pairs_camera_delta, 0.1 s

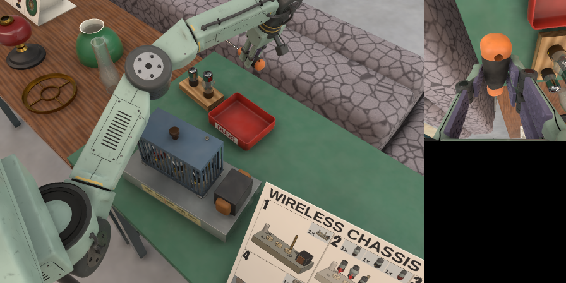R 117 -252 1044, -19 34 92, -80 49 -35, 32. Base. Camera 833, -2 -59 -81

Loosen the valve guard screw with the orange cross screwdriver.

position x=+0 y=+0 z=+0 rotation rx=+0.1 ry=+0.0 rz=+0.0 grip=-32 | base forward=+0 left=+0 turn_left=+0.0
